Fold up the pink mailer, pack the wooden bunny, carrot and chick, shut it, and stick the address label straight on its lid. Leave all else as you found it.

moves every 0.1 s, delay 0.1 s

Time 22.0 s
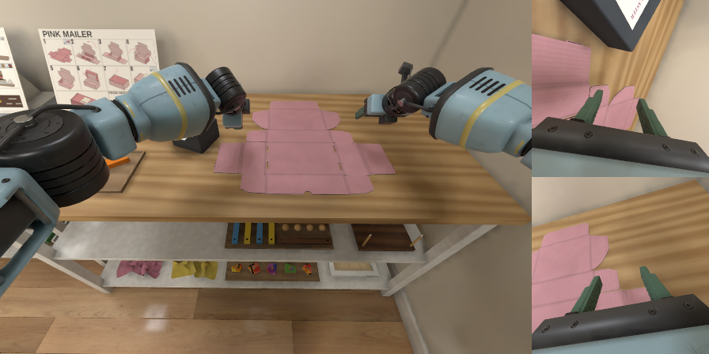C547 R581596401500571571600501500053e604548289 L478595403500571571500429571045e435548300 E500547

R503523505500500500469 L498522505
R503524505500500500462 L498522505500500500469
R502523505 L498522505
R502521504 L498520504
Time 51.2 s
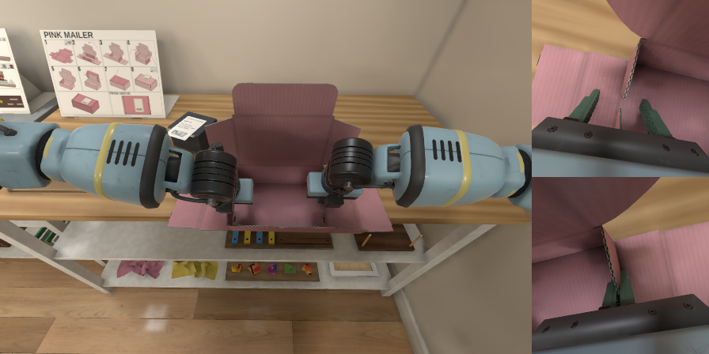C547 R537617337501593536600500497002e606550288 L479614338500589546600501498056e408541296 E500547

L500510514
L500512506500500500497
L500514501
L500516499
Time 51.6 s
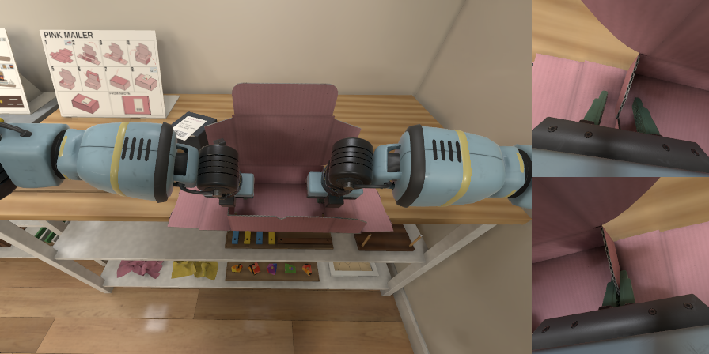C547 R537617337501593536600500498002e606550288 L480616342500589546600501498044e410543297 E500547

L499517499
hold
hold
R501507502 L499516499501500501472
R501502502498500500500
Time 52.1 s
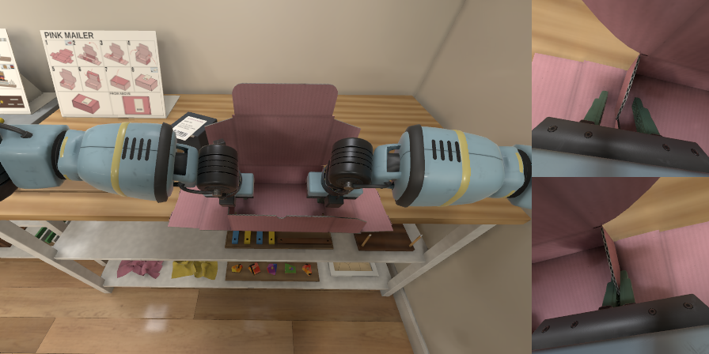C547 R537617337501593536600500498002e606550289 L480616342501589545600500498044e409543297 E500547

R501499502495500500500
R501498502493500500500
hold
hold
